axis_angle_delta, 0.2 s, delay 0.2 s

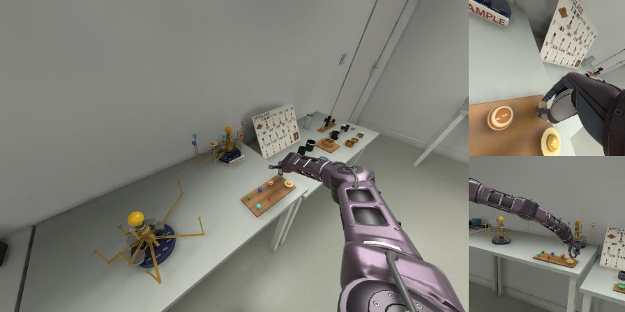R 580 -473 39, 0 0 -100, 85 -52 0, 7, tips 13 24 104, 13 51 105, 6 37 59, -8 34 53, -18 33 48. Base. Camera 131 -36 639, 72 -29 -63, -38 -93 0

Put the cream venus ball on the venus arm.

position: -0.7 4.7 6.5; rotation: 0.01 0.01 1.00 3.9; gripper: 0.0; thumb: 0.0 0.6 -0.2; index: 0.1 -0.7 -0.2; middle: 0.0 0.0 -0.2; ring: 0.0 0.0 -0.2; little: 0.0 0.0 -0.1
